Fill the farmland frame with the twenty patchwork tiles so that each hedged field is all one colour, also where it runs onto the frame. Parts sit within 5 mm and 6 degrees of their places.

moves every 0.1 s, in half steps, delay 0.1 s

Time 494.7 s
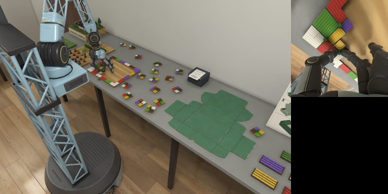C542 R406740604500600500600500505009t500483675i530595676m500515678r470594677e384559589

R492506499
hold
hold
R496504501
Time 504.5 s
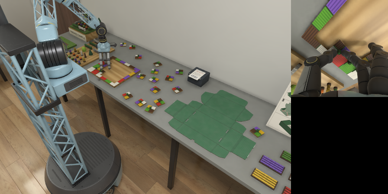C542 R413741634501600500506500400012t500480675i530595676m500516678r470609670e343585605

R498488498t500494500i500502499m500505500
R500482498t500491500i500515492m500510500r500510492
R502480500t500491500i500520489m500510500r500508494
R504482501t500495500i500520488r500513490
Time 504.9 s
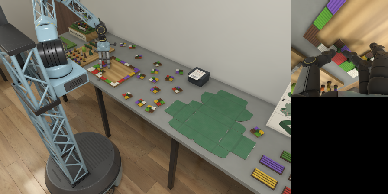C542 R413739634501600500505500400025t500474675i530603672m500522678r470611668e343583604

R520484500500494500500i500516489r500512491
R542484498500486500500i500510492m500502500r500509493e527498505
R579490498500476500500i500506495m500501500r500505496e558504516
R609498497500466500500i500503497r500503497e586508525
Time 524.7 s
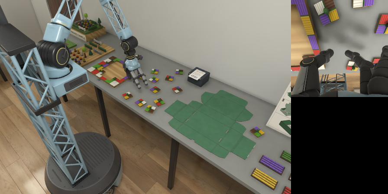C542 R475735562499600500569500428035t500470676i530624657m500527678r470624657e416568589

R632500454502430498500e595524463
R626500457502432498500
R617500461500438498500
R592500467500452498500
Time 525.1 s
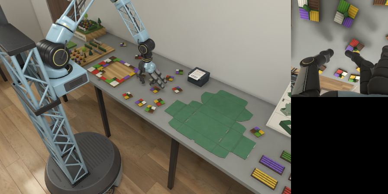C542 R502735553499600500596501471035t500470676i530624657m500527678r470625657e436574582

R559500479500468500500
R529498491500484498500
hold
hold
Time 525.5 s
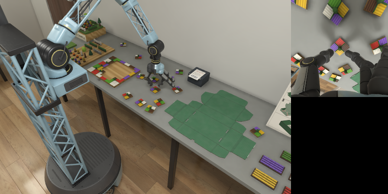C542 R513735549499600500600501491035t500470676i530624657m500528678r470625657e445577577

R500500500
hold
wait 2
R500510500500498500500t500504500m500496500
R502520500500496500500t500506500m500494500
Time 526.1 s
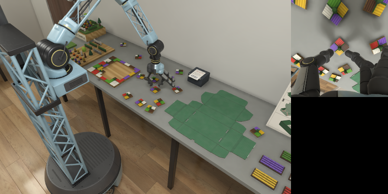C542 R513735549500600500600500491035t500470676i530624657m500527678r470625657e445577576

R502530500502496502500e516520501
R500530500502496502500t500506500m500494500e516522501
R500526500500498500500t500506500m500494500e514516499
R500518500t500506500m500494500e510508498
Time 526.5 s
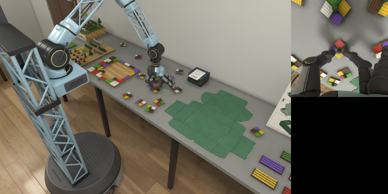C542 R513741549499600500600501494021t500476676i530624657m500521678r470625657e448580577

Rt500506500m500494500e506504499
Rt500506500m500494500
R500502500t500506500m500494500
Rt500503499i500499501m500495498r500499501
R500500500t500505497i500495505m500491496r500495504
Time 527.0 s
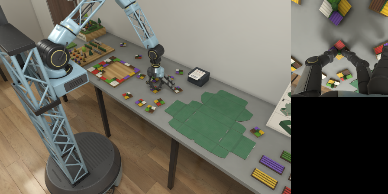C542 R513742549500600500600500494010t500482677i530624657m500515679r470625657e450581576

R500498500t500508496i500493506m500487494r500493506
R498490500i500492506r500492506
R496480503500502500500t500509497i500492506m500487495r500492506
R484466511500508500500i500492506r500492506
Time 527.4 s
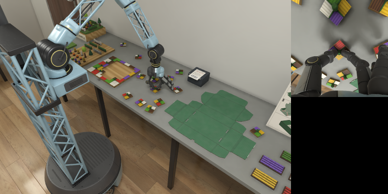C542 R513741549500600500600500494009t500482676i530616664m500514678r470617663e449581576

R467460522500514500500i500492505r500492505
R440470541500524500500i500492505r500492505e437472532
R417486558500536500500i500492505r500492505e423480544
R399498569498544500500i500492505r500492505e412484550
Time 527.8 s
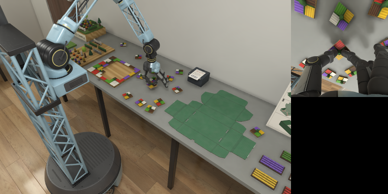C542 R507735553500600500599500484009t500482676i530608669m500514678r470608669e441575579

R389500573498546500500i500492504r500492505e405484550
R388500575500546500500r500493503e401486546
R388500577500548502500i500496502e398488543
R390500577500548502500i500496502r500497501e393492540
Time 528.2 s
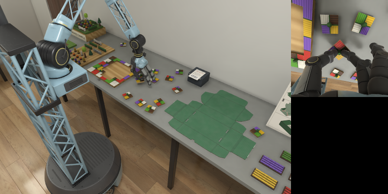C542 R482735570501600500586500449009t500482676i530598675m500514678r470598675e421571589

R390498575500548500500r500497501e390492534
R388500575500548500500e389492528
R388500577500548502500e387496525
R388500577500548502500e384500519
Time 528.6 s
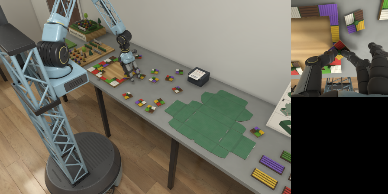C542 R459735586500600500563500422009t500482676i530595676m500514678r470595676e398570596

R388500575500548500500e382500513
R388500575500548500500e383502507
R390500575500546500500e385506503
R397500571500544502500e390510499
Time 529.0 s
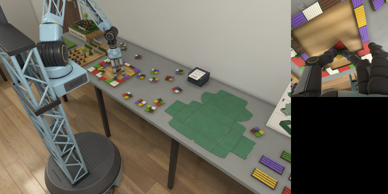C542 R435735601500600500533500406009t500482676i530595676m500514678r470594676e373570600

R406500566500542502500
R430506549500532500500
R453508531502520500500
R476506514502510500500
